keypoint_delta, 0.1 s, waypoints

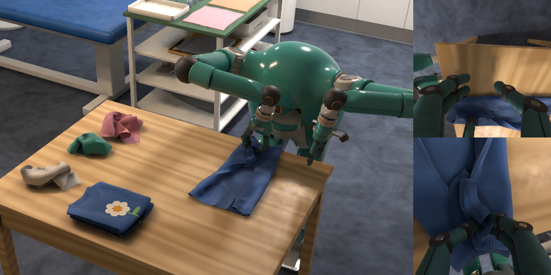R 194 1164 1705, -17 98 8, -80 -19 57, 5, tips 0 -11 144, 12 11 146, -12 11 145. L 380 1099 1574, -15 98 9, -46 1 -89, 40, tips 0 29 145, 12 -28 147, -12 -28 147. Base. Camera 1978, 1 55 84, 100 -2 0

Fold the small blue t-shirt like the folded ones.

R498498501518503489490498509t500491502i500508501m500508501 L500501501498500495502500503t500500500i500500500m500499500 B499500500
